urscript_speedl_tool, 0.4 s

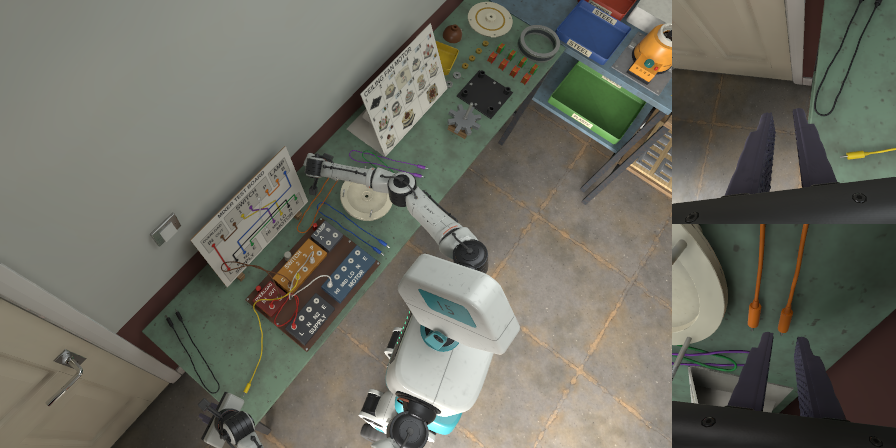R 70 1776 977, 25 84 48, -89 0 46, 23. L -287 1631 108, -46 86 20, 40 0 91, 20. Base. Camera 1825, 4 92 39, 100 -5 0

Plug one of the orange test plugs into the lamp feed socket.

speedl(in_tool([0.043, -0.002, 0.042, 0.03, 0.01, 0.07]), a=5) # right
rq_move(208) # right
speedl(in_tool([0.000, 0.000, 0.000, 0.00, 0.00, 0.00]), a=5) # left
rq_move(214) # left
set_base([0.000, 0.000, 0.000])
